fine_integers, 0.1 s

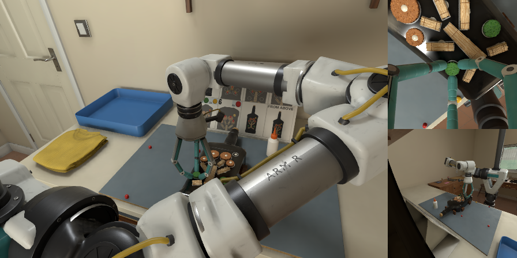R 421 -100 93, 0 0 -100, -94 -35 0, 19, tips 0 -16 199, 15 8 199, -12 7 199. Camera 5 -362 576, 71 44 -55, 48 -87 -7
42149,-9973,9300,-25807,17897,-16,1854,0,-1622,19915,1463,752,19906,-1233,733,19893

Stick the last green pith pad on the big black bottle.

42211,-9940,9295,-25796,17906,-14,1831,0,-1722,19915,1563,752,19906,-1333,733,19893
